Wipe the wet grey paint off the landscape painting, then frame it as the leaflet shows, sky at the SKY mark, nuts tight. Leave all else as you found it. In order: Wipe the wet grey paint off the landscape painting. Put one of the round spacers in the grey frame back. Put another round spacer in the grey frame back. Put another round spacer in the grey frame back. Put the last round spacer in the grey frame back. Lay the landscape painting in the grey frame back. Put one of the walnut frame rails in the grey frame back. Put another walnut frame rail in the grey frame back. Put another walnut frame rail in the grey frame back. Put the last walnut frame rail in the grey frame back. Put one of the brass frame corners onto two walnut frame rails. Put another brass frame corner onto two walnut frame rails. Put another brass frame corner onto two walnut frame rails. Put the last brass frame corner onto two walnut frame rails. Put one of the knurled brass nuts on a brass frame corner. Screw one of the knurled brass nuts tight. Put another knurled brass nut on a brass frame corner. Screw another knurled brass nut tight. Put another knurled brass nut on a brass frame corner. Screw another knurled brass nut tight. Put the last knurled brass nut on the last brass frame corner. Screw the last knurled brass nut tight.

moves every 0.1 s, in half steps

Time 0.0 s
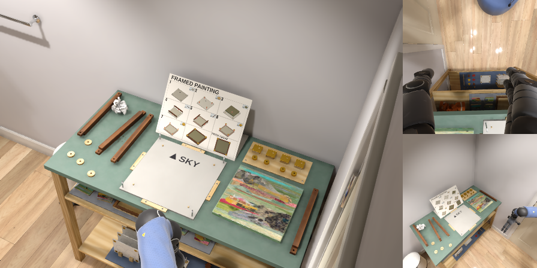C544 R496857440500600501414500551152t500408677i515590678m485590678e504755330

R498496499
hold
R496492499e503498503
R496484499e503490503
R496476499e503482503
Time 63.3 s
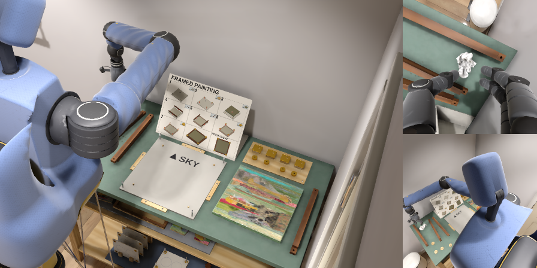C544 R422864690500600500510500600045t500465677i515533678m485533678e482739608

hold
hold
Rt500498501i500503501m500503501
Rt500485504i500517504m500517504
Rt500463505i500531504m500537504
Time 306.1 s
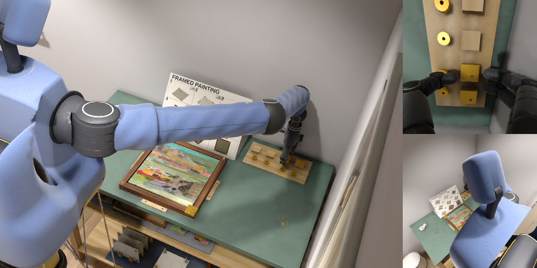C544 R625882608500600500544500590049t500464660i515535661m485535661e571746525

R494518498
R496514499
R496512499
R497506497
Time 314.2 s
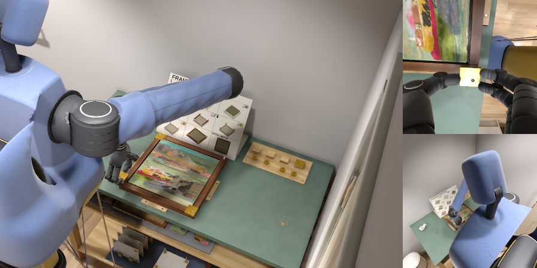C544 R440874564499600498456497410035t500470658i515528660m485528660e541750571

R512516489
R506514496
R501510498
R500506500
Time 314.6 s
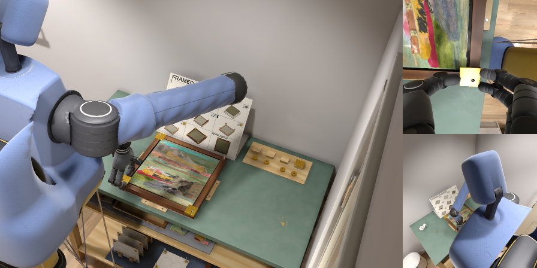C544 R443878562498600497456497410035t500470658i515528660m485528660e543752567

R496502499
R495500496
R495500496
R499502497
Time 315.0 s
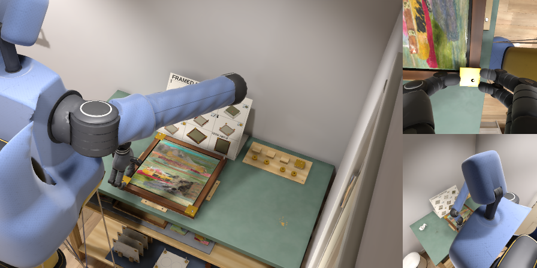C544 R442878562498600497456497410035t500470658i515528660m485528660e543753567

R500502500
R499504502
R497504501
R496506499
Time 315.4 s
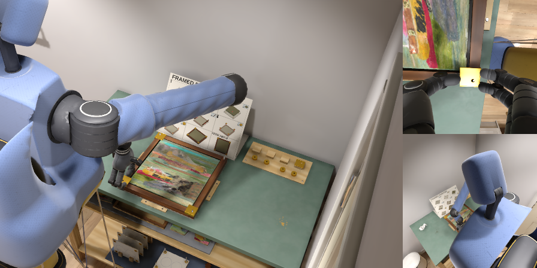C544 R443879562498600497456497410035t500470658i515528660m485528659e544753567

hold
hold
R498504499
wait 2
R496500499
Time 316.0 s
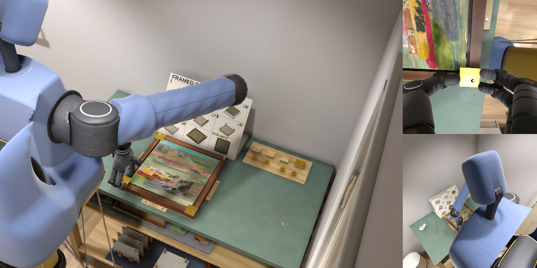C544 R442879562498600497456497410035t500470658i515528659m485528659e544753567

R497494497
R497492497
R497490497
hold
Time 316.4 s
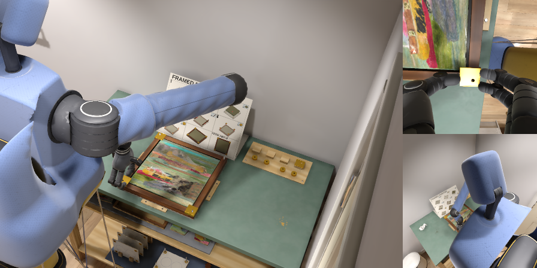C544 R442878562498600497456497410035t500470658i515528660m485528660e544753567

R496498499
hold
hold
R496500499
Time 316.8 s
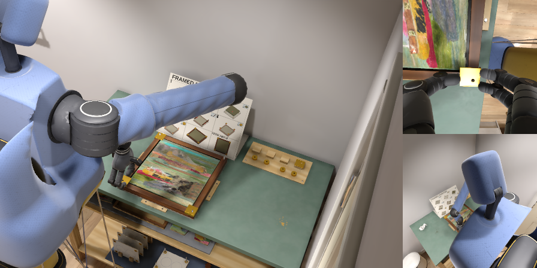C544 R442878562498600497456497410035t500470658i515528660m485528660e543753567

R497500497
R499500497
R501498498
R499500502
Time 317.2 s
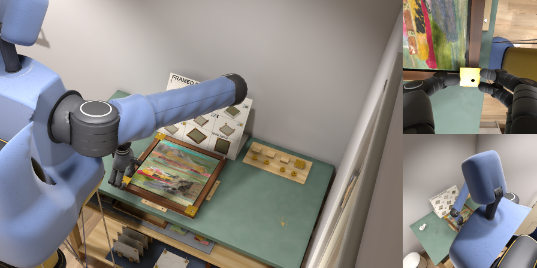C544 R443878562498600497456497410035t500470658i515528660m485528660e544753567

hold
R493500502
R492500499
R495500496
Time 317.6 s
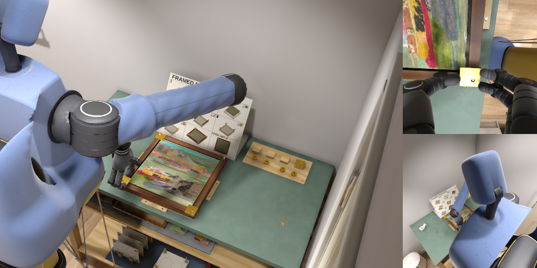C544 R442879562498600497456497410035t500470658i515528660m485528660e543753567

R498500495
R501500496
R503500499
R500502500
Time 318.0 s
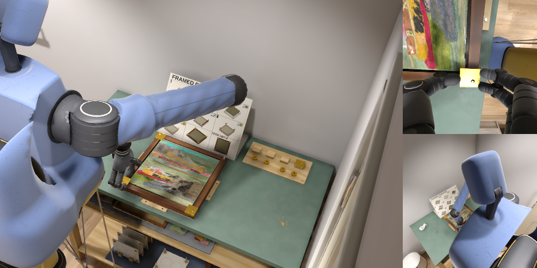C544 R443879562498600497456497410035t500470658i515528660m485528660e544754566

hold
R496500501t500502500i500497498m500498499
hold
hold
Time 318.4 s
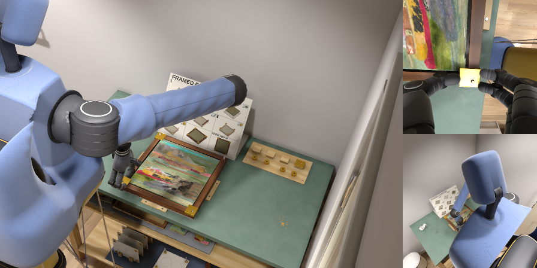C544 R442880562498600497456497410035t500470659i515528659m485528659e543754567

hold
R498502499
R498506499i500498500e506500494
R498506499t500501500i500499500m500499500
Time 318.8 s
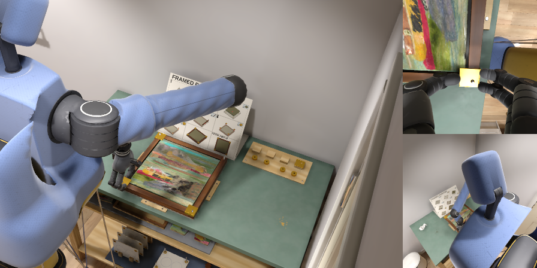C544 R442881562498600497456497410035t500470659i515528659m485528659e543755567

Rt500499500i500501500m500501500
Rt500497500i500502500m500502500
Rt500496500i500504500m500504500
Rt500494501i500506501m500506501
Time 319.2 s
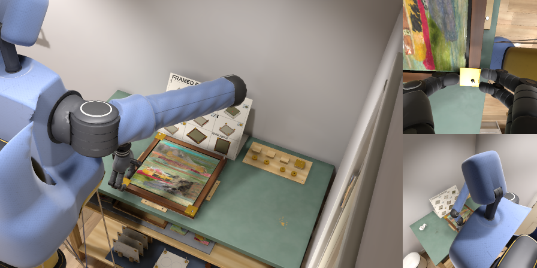C544 R442881562498600497456497410040t500467659i515530660m485530660e543755567

hold
Rt500497500m500504501
R498494499i500502501
R501476498
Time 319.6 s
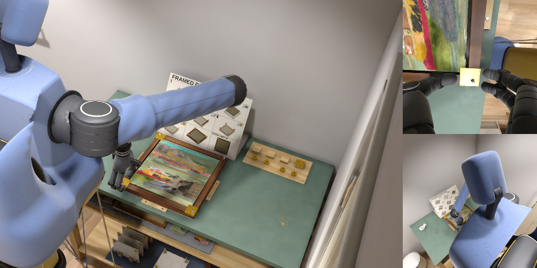C544 R443880562498600497456497410048t500464659i515534661m485535661e543754567

R508460501500502500500
R528454504500508500500
R552458508498512499500
R582464514498518499500e574444418
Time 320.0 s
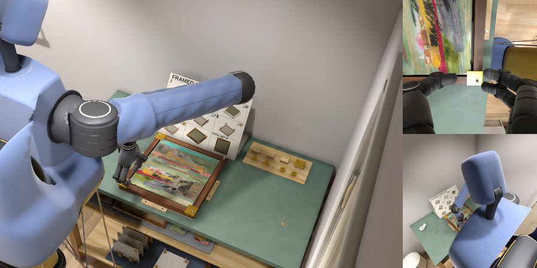C544 R451872563498600497451497413049t500464659i515535661m485535661e550747562

R604470518500524500500e583442392
R618474521500528500500e585446373
R624476523501530498500e578452371
R627482524501530498500e564456374
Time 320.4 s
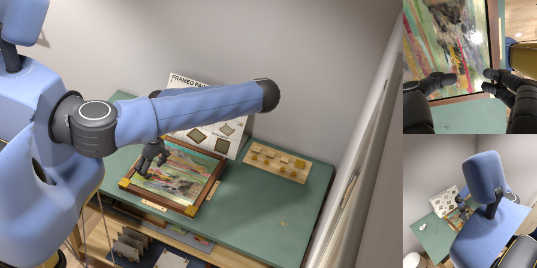C544 R476867568498600498434497425049t500463659i515535661m485535661e566735539

R625488523501528498500
R627492524501528498500
R628498522501530498500
R628498522501530498500e527482406
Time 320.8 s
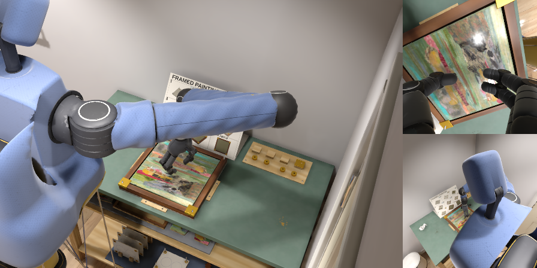C544 R503866574497600498420497440049t500463659i515535661m485535661e576729515

R627498524501530498500e519482422
R627496526501530498500e517484429
R625496523501530498500e511492440
R625496523501530496500e509490452
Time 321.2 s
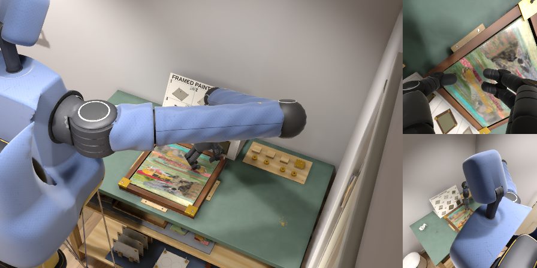C544 R531866579497600499409497459049t500463659i515535661m485535661e580726501

R628496522501530496500
R628498522501528496500
R628496522501528498500
R626498521501530498500e501502490
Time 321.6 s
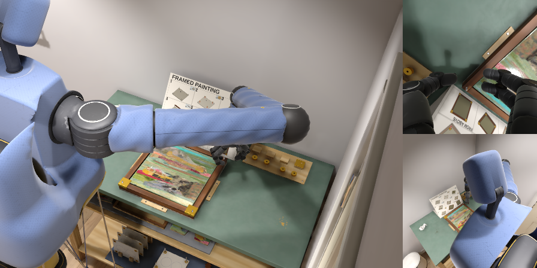C544 R558866584497600499402497479049t500463659i515535661m485535661e581725494

R625498523501530496500e500502500
R625496523501530496500e499504508
R625496523501530496500e499506521
R625496523501528498500e496506528
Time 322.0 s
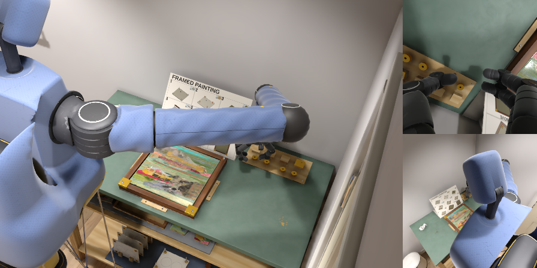C544 R585866590498600500400498501049t500463659i515535661m485535661e581725495

R627496524499528496500
R625500523499528496500
R622506522501528496500
R617508523501528496500
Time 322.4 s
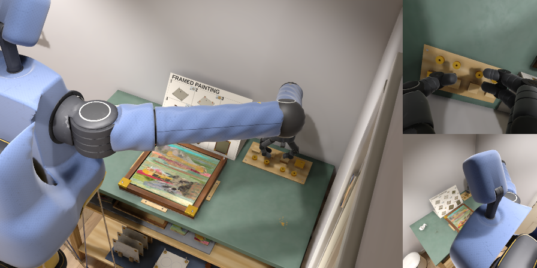C544 R612867595498600500402498522049t500463659i515535661m485535661e579728503

R606512519499526496500
R591512520499522496500
R579512516501518496500e479532577
R567510513501516496500e476534574
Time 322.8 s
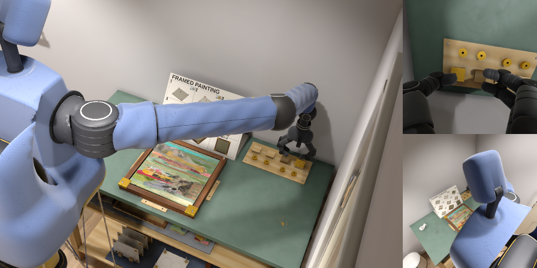C544 R632870599499600500407499536049t500463659i515535661m485535661e575733517

R554508511499514496500
R540508508499510497500
R527506507501506498500
R516510502501504498500
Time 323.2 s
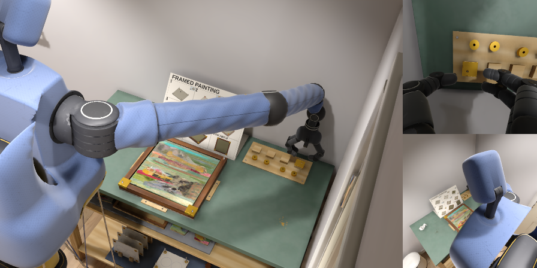C544 R641873601499600500410499543049t500463659i515535661m485535661e571739527

R504514499
R498508499
hold
hold
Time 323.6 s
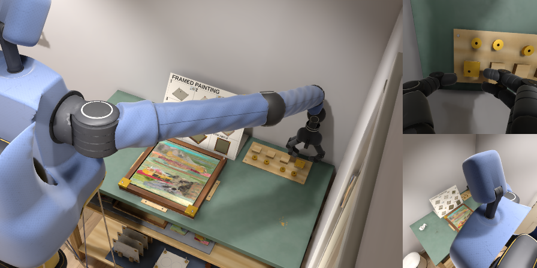C544 R642875601499600500410500543049t500463659i515535661m485535661e570741529

hold
hold
R494512498
R492526499
R488532498501500498500
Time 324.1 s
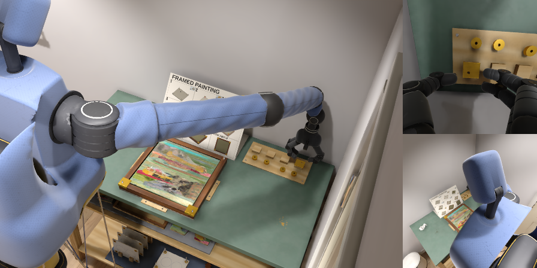C544 R641878601499600500410499543049t500463659i515535661m485535661e569743531

R490526499
R493522495
R494518498
R494514498
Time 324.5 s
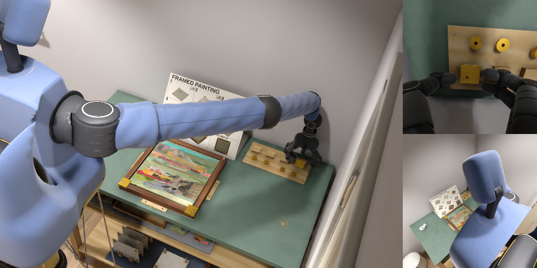C544 R641884601500600500410500543049t500463659i515535661m485535661e568747531

R494514498
hold
R495500496
hold
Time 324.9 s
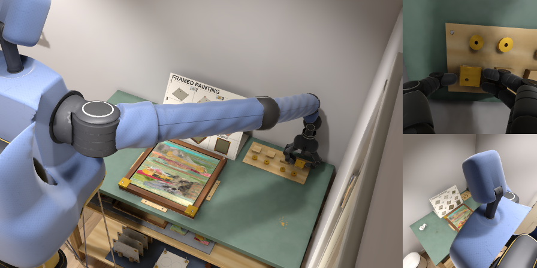C544 R641886601500600500410500543049t500463659i515535661m485535661e567749532

Rt500504499i500496499m500496499
Rt500512499i500489499m500489499
Rt500502500i500499500m500499500
Rt500503500i500497500m500498500
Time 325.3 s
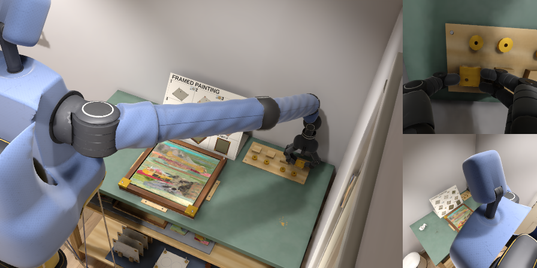C544 R641886601500600500410500543037t500470659i515529661m485529660e567749532

Ri500499499m500499499
Rt500503499i500496499m500496499
R495494496t500503499
R495488496i500497499
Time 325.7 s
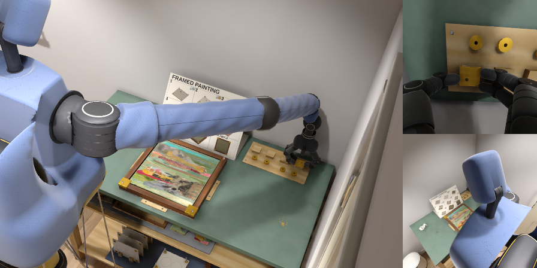C544 R640886601500600500410500543036t500470658i515528660m485528660e567749532

R495480496
R494478498t500503499
R494478498
R495484496
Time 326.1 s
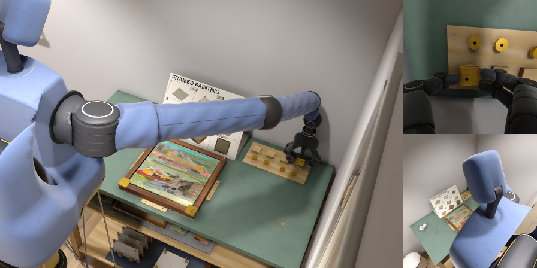C544 R640882601500600500410500543035t500471659i515528660m485528660e569746530

Ri500497500m500498500
hold
Ri500497499
hold
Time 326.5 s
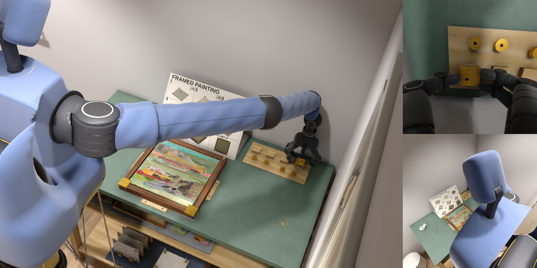C544 R640882601500600500410500543035t500471659i515528661m485528660e569746530

hold
R495492496
hold
hold
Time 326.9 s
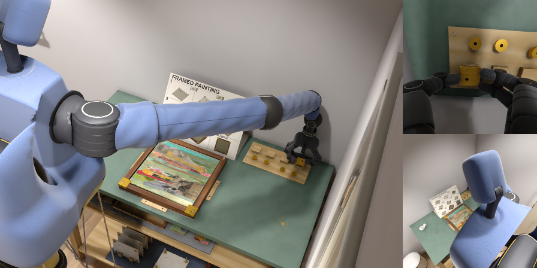C544 R640882601500600500410500543035t500471659i515528660m485528660e569745530

hold
R491480497
R487464495
R473454493
R455454490
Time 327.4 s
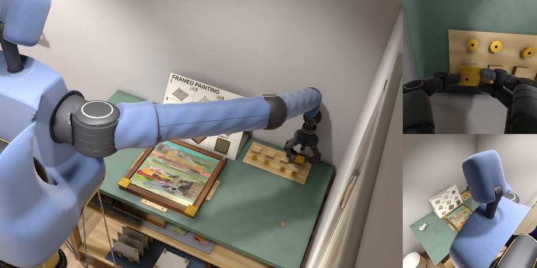C544 R638876601501600500410500543035t500471659i515528660m485528660e572740524

R430452488
R407452486e522458444
R391462491e516470448
R380476498e511484464
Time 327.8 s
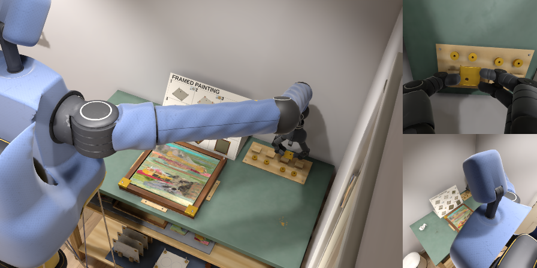C544 R624868598501600501410501543035t500471659i515528660m485528660e578731509

R376492503
R376496509
R374498515t500504499m500497499
R375498517
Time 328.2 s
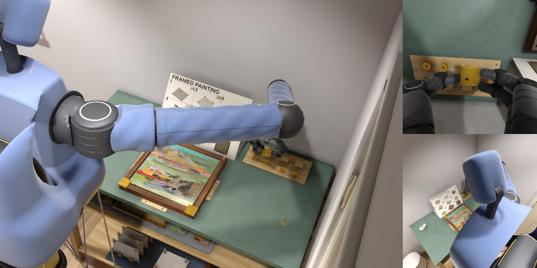C544 R596867600501600501410501543035t500471659i515528660m485528660e579730504

R381496519e496506522
R389498520e494504528
R400496524499500502500e492506533
R410496525e491508537
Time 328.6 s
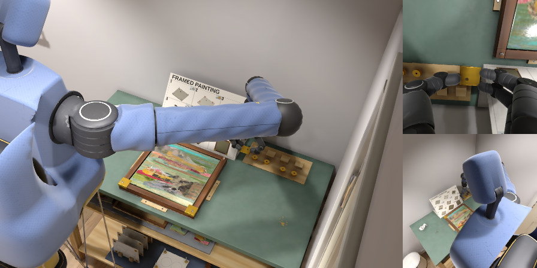C544 R573867604501600500410501543035t500471659i515528660m485528660e578730508

R425494526
R436492526
R449492524
R459494519
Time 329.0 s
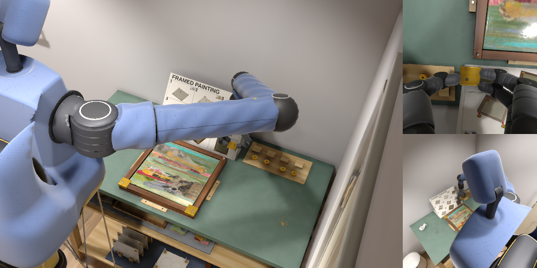C544 R560866609500600500410500543035t500471659i515528660m485528660e576731514

R469498515
R478504509
R486512504
R493516502
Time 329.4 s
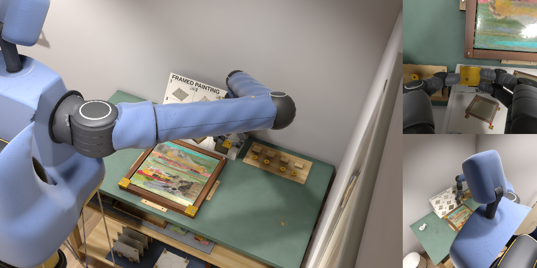C544 R555868612500600500410500543035t500471659i515528660m485528660e575733517

hold
hold
R496496499
hold
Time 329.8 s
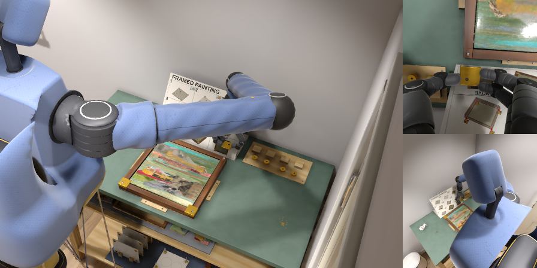C544 R555870612500600500410500543035t500471659i515528660m485528660e575734518

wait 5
R497496501
hold
hold
hold
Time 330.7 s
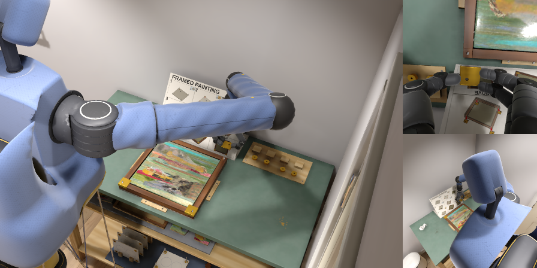C544 R555870612500600500410500543035t500471659i515528660m485528660e575734518

R491506484
R484514469
R479518458e505508479
R479516458e505506480
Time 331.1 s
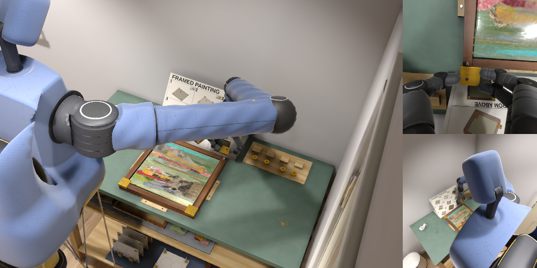C544 R552873606500600500410500543035t500471659i515528660m485528660e576735515

R480516465
R484514473
R489516483
R494514494
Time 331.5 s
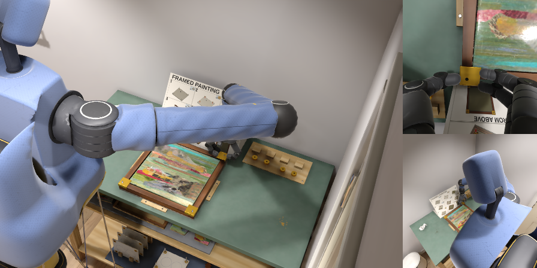C544 R549877601500600500410500543035t500471659i515528660m485528660e576736512

R496510499
hold
R496500499
R497502497
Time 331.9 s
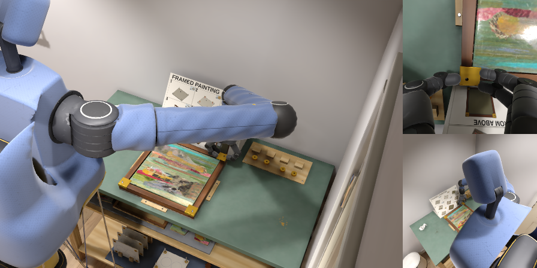C544 R549878601500600500410500543035t500471659i515528660m485528660e576737512

Rt500504498i500498500
R499502496
R499504497
R498504499
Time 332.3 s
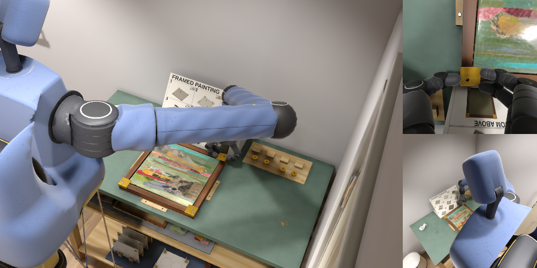C544 R550879601500600500410500543035t500471658i515529661m485529661e576738512

R498504499
R496504499
hold
hold
